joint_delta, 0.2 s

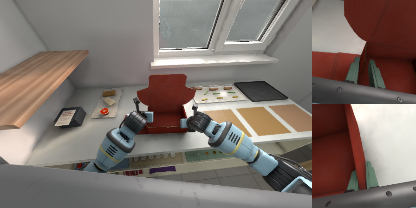R joints 54 32 -58 106 26 -79 52, 514 -144 28, 50 7 -86, 12 -99 -1, 10. L joints 34 9 -35 114 -9 -81 37, 526 100 101, 77 -4 -64, -1 -100 5, 21. Torso joints 482. Base. Head 5 46. Camera 139 7 585, 69 6 -72, 9 -100 0

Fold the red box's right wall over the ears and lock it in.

R487493499511481489529497 L439558531594551502483500 B500500500 E500499
